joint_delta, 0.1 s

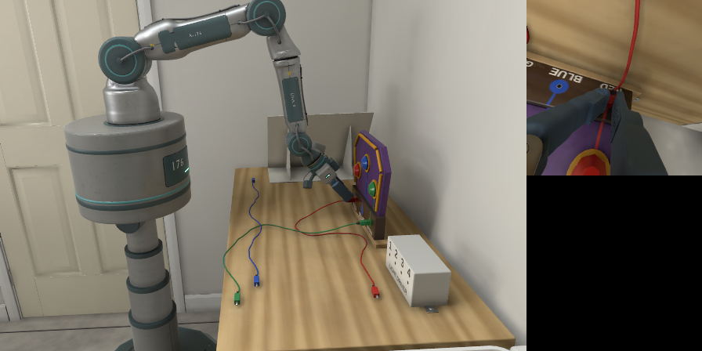R joints -21 70 102 0 -33 0, 639 230 60, 61 23 -76, -36 93 0, 9. Torso joints 367. Base. Camera 746 -1020 562, -28 90 -32, 96 29 -3

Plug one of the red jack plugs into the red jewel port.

R499499501501500499510 B500500500
